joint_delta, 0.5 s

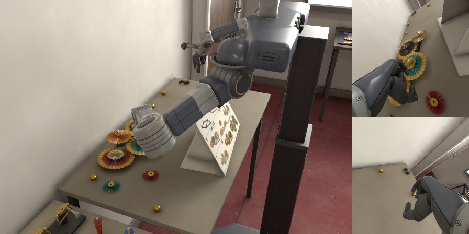R joints 81 91 -111 101 47 -66 94, 440 -478 1002, 0 1 -100, 54 -84 0, 19, tips 17 23 106, 17 71 108, 6 44 74, -10 40 66, -22 39 60. L joints 59 72 -116 102 73 -33 -13, 423 128 916, 0 0 -100, -52 85 -1, 19, tips 17 -23 107, 17 -71 108, 6 -44 74, -10 -40 66, -22 -39 59. Torso joints 683. Base. Camera -151 1166 1735, 34 -79 -50, -92 -40 0

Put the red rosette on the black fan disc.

R499500500499500500500501t500500500i500500500m500500500r500500500l500500500 L598462415457613544251501t500500500i500500500m500500500r500500500l500500500 B500500500
